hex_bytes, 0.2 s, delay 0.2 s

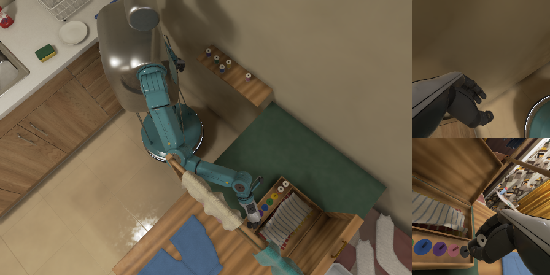R 132 1313 113, 4 99 -13, 30 -13 -95, 20, tips 16 28 124, 21 64 125, 4 63 125. L -285 1714 1134, -20 94 -27, -55 -34 -76, 30, tips 15 -24 124, 21 -69 125, 4 -69 125. Base. Camera 2226, -5 94 35, 100 6 0

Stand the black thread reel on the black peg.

7EB81181080E7FF816F26800800800800800800800800800800800800800800800B02800800800800800800800800800800800800
